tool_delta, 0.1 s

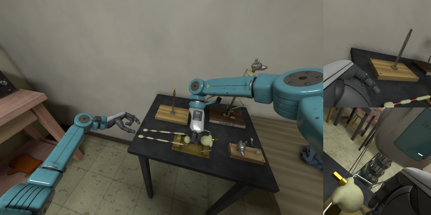R 150 449 323, 4 100 -5, -29 -3 -96, 5, tips 15 37 125, 21 57 125, 4 58 125. L -132 464 405, 84 50 -23, -26 0 -97, 28, tips 16 -17 125, 15 -76 125, 6 -43 74. Base. Head -6 40. Camera 1379, 0 64 77, 100 0 0

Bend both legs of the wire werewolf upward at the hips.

R500499497500500500495t500505500i500495500m500495500 L500500500500500500501t500500500i500500500m500500500 E501500
